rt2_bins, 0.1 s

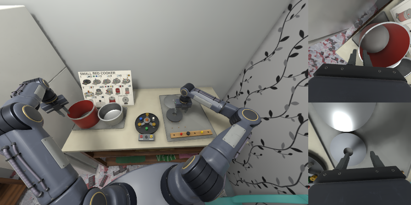R 478 -342 864, 1 0 -100, -23 -97 0, 65. L 578 437 966, -1 0 -100, 55 -83 0, 18. Base. Head -14 47. Camera 50 -20 1505, 66 -17 -74, -25 -97 0

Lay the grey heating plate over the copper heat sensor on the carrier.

0 128 128 122 128 128 128 105 128 128 128 128 128 128 212 128 128 128 128 128
